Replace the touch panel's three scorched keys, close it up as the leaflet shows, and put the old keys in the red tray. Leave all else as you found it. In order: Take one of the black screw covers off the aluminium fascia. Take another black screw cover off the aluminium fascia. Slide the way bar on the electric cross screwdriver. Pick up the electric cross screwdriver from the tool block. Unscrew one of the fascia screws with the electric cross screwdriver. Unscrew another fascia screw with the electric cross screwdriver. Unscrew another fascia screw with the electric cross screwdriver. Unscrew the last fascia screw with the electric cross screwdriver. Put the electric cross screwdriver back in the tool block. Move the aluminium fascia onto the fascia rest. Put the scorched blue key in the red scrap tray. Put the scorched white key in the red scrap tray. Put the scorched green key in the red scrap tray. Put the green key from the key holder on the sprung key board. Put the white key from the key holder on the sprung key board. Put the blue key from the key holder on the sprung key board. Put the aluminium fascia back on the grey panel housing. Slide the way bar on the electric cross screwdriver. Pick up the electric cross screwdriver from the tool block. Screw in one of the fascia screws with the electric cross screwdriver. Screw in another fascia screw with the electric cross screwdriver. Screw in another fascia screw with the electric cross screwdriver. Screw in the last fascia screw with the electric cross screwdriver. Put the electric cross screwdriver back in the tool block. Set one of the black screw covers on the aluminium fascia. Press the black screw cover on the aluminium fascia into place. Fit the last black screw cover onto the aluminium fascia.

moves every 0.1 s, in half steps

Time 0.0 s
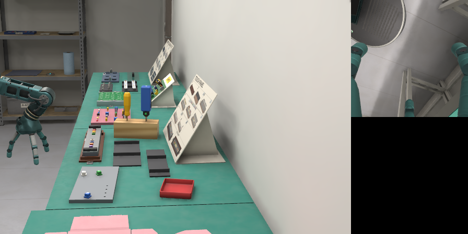C515 R358658696500600500600500499148t500416653i573542653m427542653e316574690

hold
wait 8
R502498499502502499500
R510490497506516488500t500506500i495497500m505497500
R521480494511532478500t500512500i490494500m510494500
R531464491516546469500t500511500i490494500m510494500
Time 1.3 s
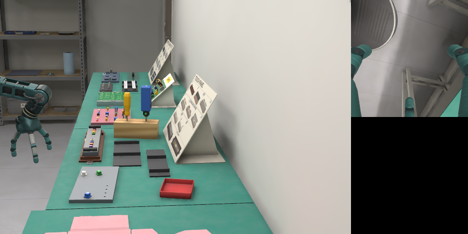C515 R362655695510599504598490484134t500425653i565538653m435538653e312575689

R541448488520556464500t500509500i491495500m509495500
R553434483519564467500t500506500i491495500m509495500
R568424482519566472500t500505500i491495500m509495500
R587424484516560485500t500505500i491495500m509495500
R600426487515552496500t500507500i491495500m509495500
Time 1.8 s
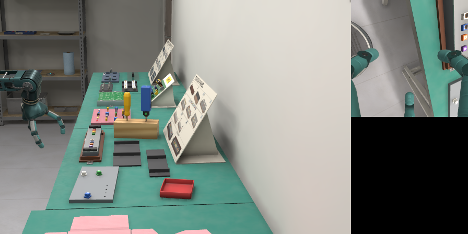C515 R379637691536593506571477434107t500435653i552530653m448530653e305576687

R608424488511542501500t500508500i490494500m510494500
R605422491507532502500t500508500i490494500m510494500
R598422491504526499500t500508499i490494498m510494498
R586426493503524498500t500508500i490494493m510494493
R565442495503520498500t500508500i490494489m510494489
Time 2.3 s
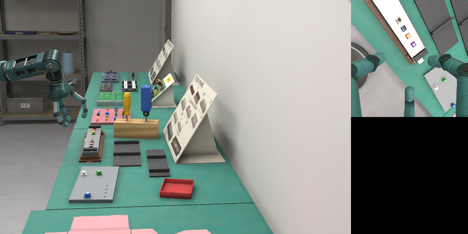C515 R404618688537593501551481416073t500448653i536521648m464521648e326571684

R547456498503516498500t500510499i489494486m511494486
R524478499t500512493i490494490m510494490
R510492500t500512489i497498495m503498495
Rt500512486i498499498m502499498
Rt500511490i498499499m502499499
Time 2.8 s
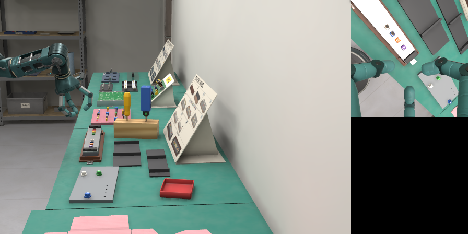C515 R409614688537593500546482413045t500467639i526515636m474515636e331568683

Rt500508499i492496497m508496497
Rt500495505i499499500m501499500
Rt500498500
Rt500500496
R500498500500502500500t500504496
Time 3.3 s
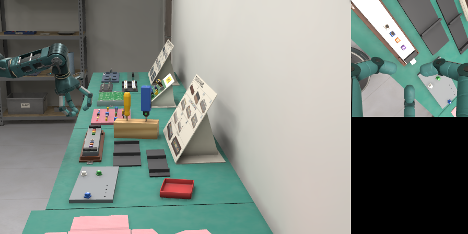C515 R409614688537593500546481413040t500469638i524514636m476514636e331568683

R505494496505512503500t500503498
R511490494509526508500t500503499i499500500m501500500
R517486492514544512500i500500501m500500501
R518484491520556515500t500501500
R517484489519564518500
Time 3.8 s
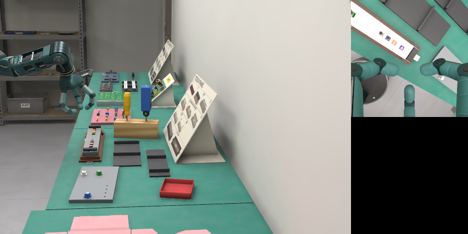C515 R412611686528596500515495401039t500473636i524514637m476514637e334567682

R515484490518566519500
R515486493516568518500i500500499m500500499
R515486493514568517500
R515486493511568517500
R515486493508570517500
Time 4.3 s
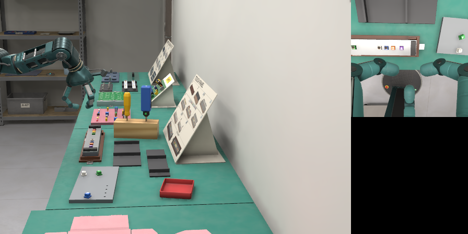C515 R416607684512599500456505410038t500473637i524514636m476514636e337565681

R515486490505568516500
R517486492505566516500
R517488492503552513500
R517490492502538509500
R509494495501520504500
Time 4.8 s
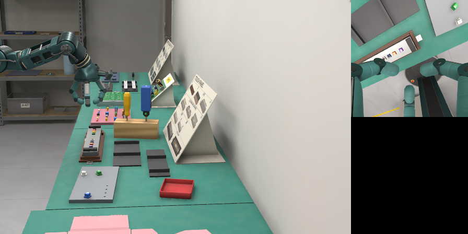C515 R420604682500600501420501440039t500473637i524514636m476514636e342563681

hold
hold
hold
hold
R500504500
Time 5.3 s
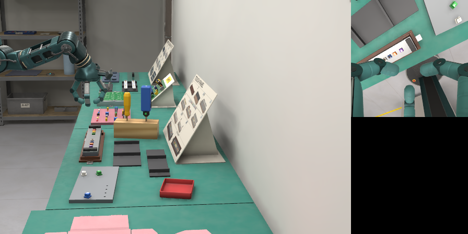C515 R419604682500600500419500441039t500473637i524514636m476514636e342563681

R502514499e500514500
R500528500e500530500
R500542500e500542500
R500552500e498544501
R500552500e498544501
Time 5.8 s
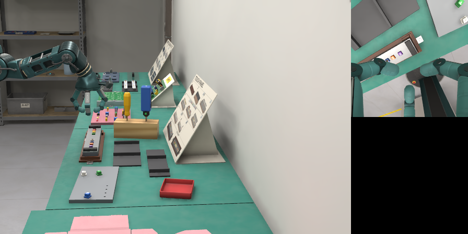C515 R419614682500600500419500441039t500473637i524514636m476514636e342570682

R500546500e500544500
R500544500e500544500
R500544500e500544500
R500542500e500544500
R500542500e500544500
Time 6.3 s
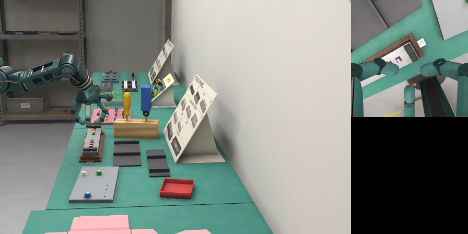C515 R419625682500600500419500441039t500473637i524514636m476514636e342581682

R500542500e500544500
R500542500e500544500
R500540500e501544502
R500532500e503542500
R500518500e503528500
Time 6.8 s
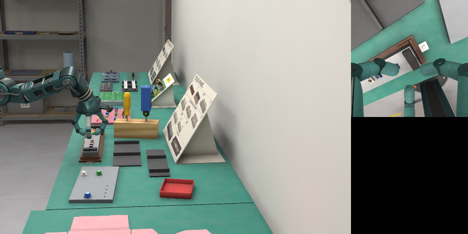C515 R419635682500600500419500441039t500473637i524514636m476514636e342593682

hold
hold
hold
hold
R500504500
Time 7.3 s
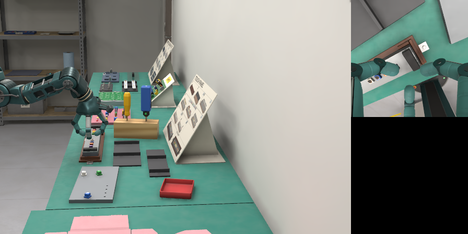C515 R419635682500600500419500441039t500473637i524514636m476514636e342594681

R500520500
R499538498498500501500
R499550498
R500552500
R500542500
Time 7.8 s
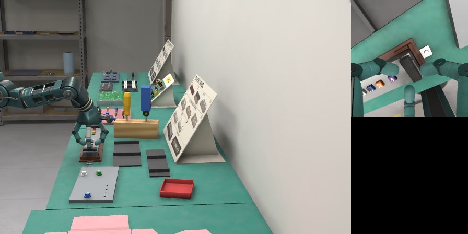C515 R419646682499600500419499441039t500473637i524514636m476514636e341595682

R500526500
R500516500
R500514500
R500508500500502500500
hold
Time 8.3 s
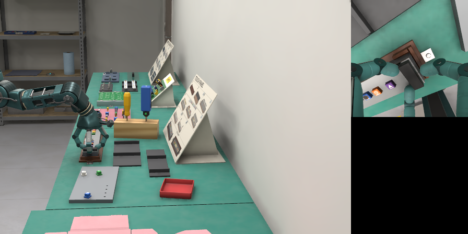C515 R419649682500600500419500441038t500473636i524514636m476514636e340595682

Rt500499501m500500501
hold
Rt500502501i498499501m502499501
R500502500t500504500i496498500m504498500
R500498500
Rt500504500i495497500m504498500
R499498498m504498500
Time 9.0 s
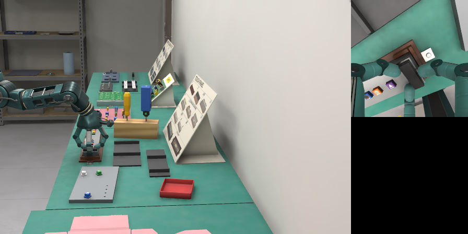C515 R420649682499600500419500442030t500477636i520512636m480512636e340595682

Rt500503500i496498500m504498500
Rt500504500i499500500m499500500
Rt500502498i495497497m505497497
Rt500506495i490494493m510494493
Rt500509493i486492489m514492490
Ri486492490
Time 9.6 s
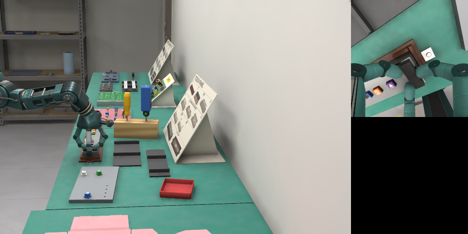C515 R419649682499600500419499442024t500480635i518510636m483510636e340595682

Rm512493491
Ri486492491
Rt500507496m511493492
Rt500506496i487493491
R501498492
R502498486i488493492m510494493
Rt500505496
R502496483t500505497
R502494483m509495494
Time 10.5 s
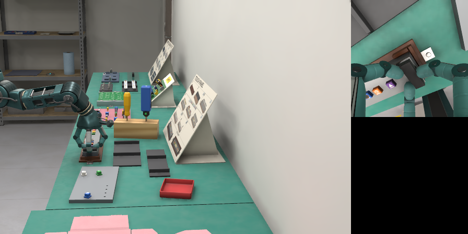C515 R419649682499600500419499442023t500481635i518510636m484509635e340595682

R503492485
R502490483
R502490483t500504497i489494493
R502490483m508495494
R502492486
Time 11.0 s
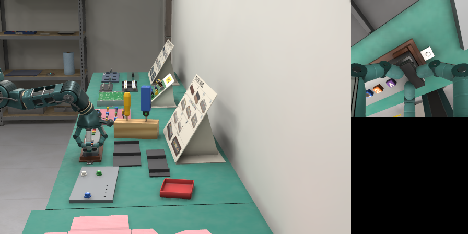C515 R419648682499600500419499441023t500481635i518510636m484510636e340595682

R503492490
R502492496
R502490499
R498492504t500502499i491495495m506497496
R499496506t500501499i492495495m505497496
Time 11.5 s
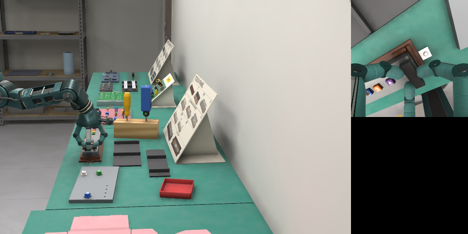C515 R419646681500600500419500442023t500481634i518511636m484509635e340595682

R501500507
R501500504500498500500
Rt500502499
Ri491495495m506497496
hold
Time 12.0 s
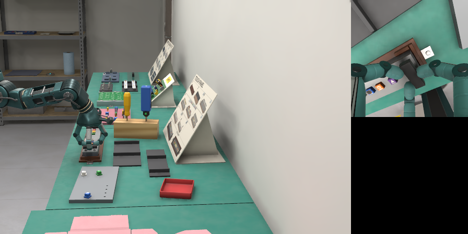C515 R419646682500600500419500441023t500481634i518511636m484509635e340595682

R499500498
R498494497500502500500
R496480495500506500500
R485474484500516500500
R467478468500532500500
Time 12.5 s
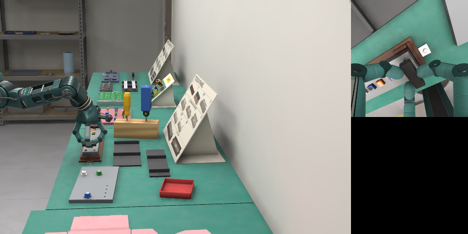C515 R418643681500600500416500445023t500481634i518511636m484509635e339596682

R447496450500548500500
R437516440500558500500i490494494
R440540443500554500500t500503498m507496495
R456556458500540500500t500504497i488493492m509495494
R476558476500524500500t500505497
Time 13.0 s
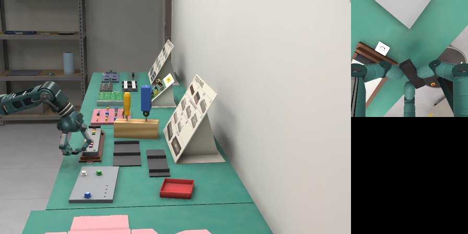C515 R404649668500600501401500485023t500481634i518511636m484509635e324603682

R488548489498512501500t500502499i491495495m506497496
R498534497
R498526501
R498518501
hold
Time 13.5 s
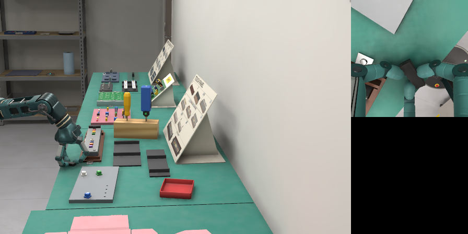C515 R403658667500600500400500490022t500481634i519511636m484509635e322603682

Rt500501499
hold
hold
Rt500500499i493496496m504498497
Rt500497501i498499498m499501499
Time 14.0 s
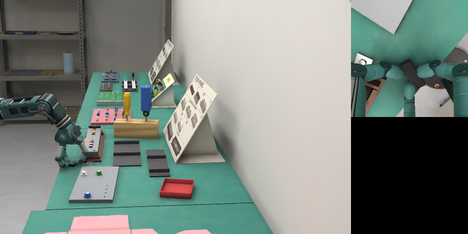C515 R403658667500600500401500490023t500481634i519511636m484509635e322603682

Rt500493503i503502500m494504501
Rt500492503i505503501m492505502
Rt500493502i506503501m492505502
Rt500497500i503502500m496502501
hold
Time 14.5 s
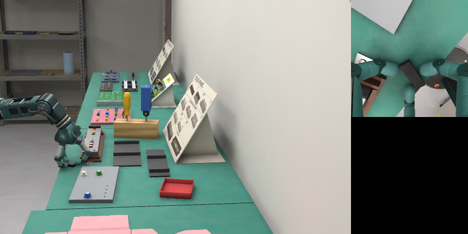C515 R403658667500600500401500490039t500472637i524514636m476514637e322603682

hold
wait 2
R500480500
R501456502
R501430514500494500500
R503416533500484500500
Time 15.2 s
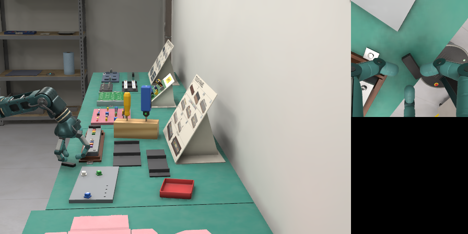C515 R403650668500600500401500489039t500472637i524514636m476514637e322603682

R506414562500470500500
R509422585501456502500
R509438605501448502500
R510452615501442502500
R509466621500440500500
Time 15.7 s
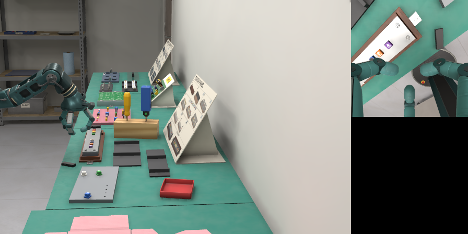C515 R405632690500600500412500452039t500472637i524514636m476514637e329601686

R510474622500438500500
R511482624501438502500
R513488625501436502500
R513496625501436502500
R511502627501436502500
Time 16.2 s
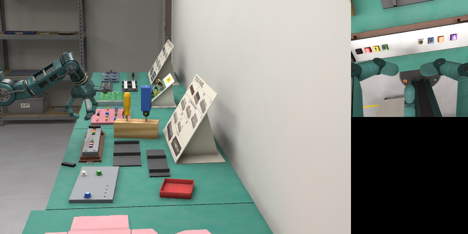C515 R408628721500600499451499413039t500472637i524514636m476514637e340595696

R510508625503438500500
R510512622502440499500
R511520614502444499500
R510526599503450500500
R506532569503466500500
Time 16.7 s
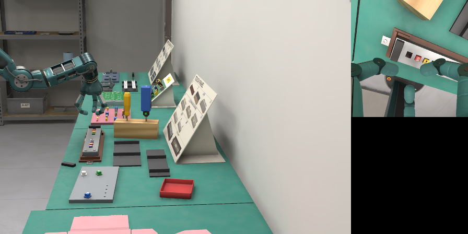C515 R411632751500600499501499400039t500472637i524514636m476514637e351585710

R504530540502480499500
R501520514502492499500
hold
hold
R500500497500500500500
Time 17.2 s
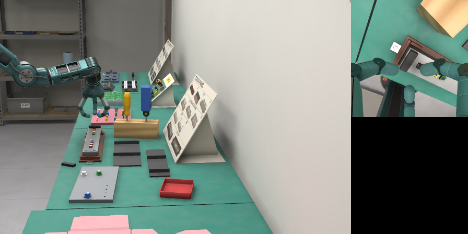C515 R411636757500600500510500401039t500472637i524514636m476514637e353582713

hold
R500502500
R500518500
R500536500
R499548498
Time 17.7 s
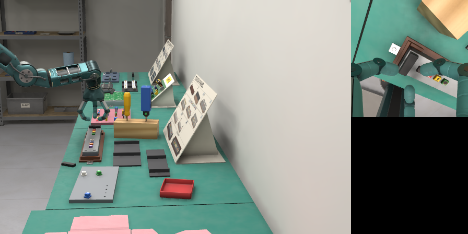C515 R411641757500600499510499401039t500472637i524514636m476514637e353582713

R499550498
R499538498
R502524499500498500500
R503514500
R500512500
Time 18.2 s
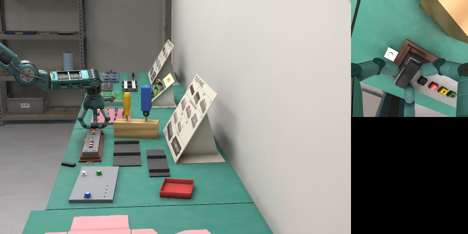C515 R411649756500600499511499401039t500472637i524514636m476514637e354581713

hold
hold
R500502500
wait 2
R500500500t500504500i498499501m502499501
R500496500t500506500i496498500m504498500
hold
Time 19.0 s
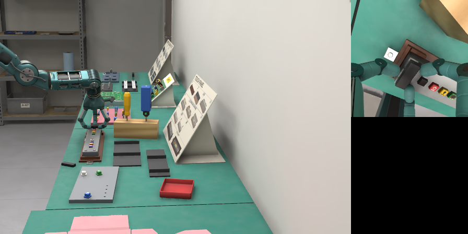C515 R411649756500600499511499401035t500475637i522513637m478513637e353581713

Rt500504500i495497500m505497500
Rt500503500m501500500
Rt500503500i496497500m499500500
Rt500500499i497498498m503498498
Rt500503497i492496495m509495495
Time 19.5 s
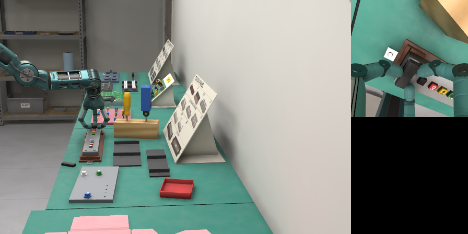C515 R411648756500600499511499401027t500479637i519511637m481511636e353581713

Rt500507494i488493490m514492491
Rt500509494i487493491m512493492
Rt500510494i488493492m512493493
Rt500511494i489493493m510494494
Ri490493494m510494494
Rt500510494i491494494m509494494
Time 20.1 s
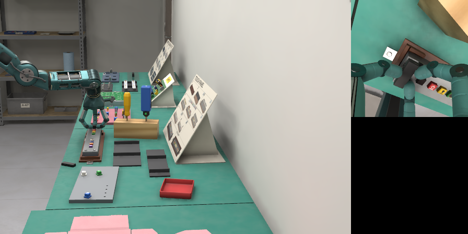C515 R411648756500600499511499401021t500478636i515509635m485509635e353581713

Ri492494494m508495494
Rt500509495i494495496m506495496
Rt500508496i496496497m504496497
R499500508t500507496i497496497m503496497
R498498514i498496497m502496497
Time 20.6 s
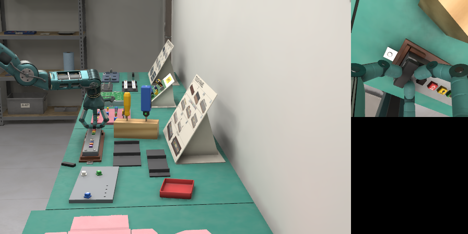C515 R411648756500600499511499401021t500478636i515509635m485509635e353581713

R500496516t500506496i499496498m502497498
R500494516503500500500i499496498m501497498
R500490516i499496498m501496498
R500488516t500507496i499495498m502496498
R500488516t500508495i498495497m503495497
